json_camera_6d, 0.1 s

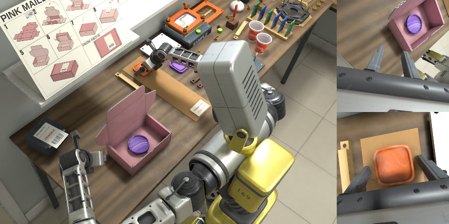R -120 -219 1750, -51 24 83, 58 -61 54, 104. L -251 167 1253, 15 11 98, 98 -11 -14, 40. Base. Camera 1303, 8 -59 -80
{"right": {"position": [-0.120, -0.219, 1.750], "rotation": [-0.635, -0.753, -0.170, 0.582, -0.611, 0.536], "gripper": 0.104}, "left": {"position": [-0.251, 0.167, 1.253], "rotation": [-0.098, -0.988, 0.122, 0.984, -0.114, -0.140], "gripper": 0.040}, "base": [0.000, 0.000, 0.000]}

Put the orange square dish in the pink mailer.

{"right": {"position": [-0.120, -0.218, 1.750], "rotation": [-0.635, -0.754, -0.168, 0.582, -0.611, 0.537], "gripper": 0.080}, "left": {"position": [-0.251, 0.167, 1.253], "rotation": [-0.098, -0.988, 0.122, 0.983, -0.115, -0.140], "gripper": 0.040}, "base": [0.000, 0.000, 0.000]}
